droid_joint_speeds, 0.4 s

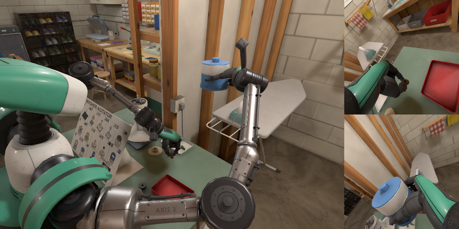R joints 104 54 -69 81 114 -49 56, 625 -153 484, 7 93 -37, 100 -9 -2, 91, tips 15 -11 123, 20 96 126, 3 95 126, -13 93 122, -28 94 107. L joints 118 23 -114 109 68 -50 67, 472 -58 144, 0 1 -100, -85 53 0, 0, tips 15 -37 124, 16 -58 125, 7 -44 64, -10 -42 58, -22 -41 52. Torso joints 255. Base. Camera -12 -541 738, 61 61 -50, 71 -71 0

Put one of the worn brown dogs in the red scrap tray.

[0.00, 0.00, 0.00, 0.00, 0.00, 0.00, 0.00, 0.21, 0.002, 0.000, 0.000, 0.000, 0.000, 0.000, 0.002, 0.001, -0.001, -0.004, 0.001, -0.001, 0.000, 0.000, 0.000, -0.22, -0.45, -0.01, 0.04, -0.43, -0.19, 0.65, 1.00, 0.000, 0.000, 0.000, 0.000, 0.000, 0.000, 0.000, 0.000, 0.000, 0.000, 0.000, 0.000, 0.000, 0.000, 0.000, -0.001, 0.000, 0.000, 0.000]
